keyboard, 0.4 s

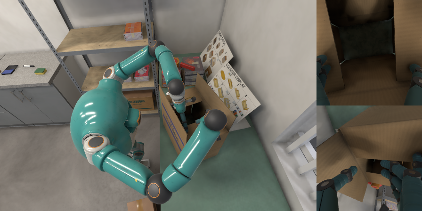R 185 652 422, 15 83 54, -94 28 -18, 50, tips 0 -34 145, 12 32 147, -12 33 147. L 69 724 498, 15 99 1, 16 -1 -99, 126, tips 0 91 135, 12 -90 136, -12 -88 138. Base. Camera 1015, -7 78 63, 100 9 0

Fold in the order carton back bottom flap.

R> d35 r75 w9 i2 q7 l11 L> middle 0 -2 -1
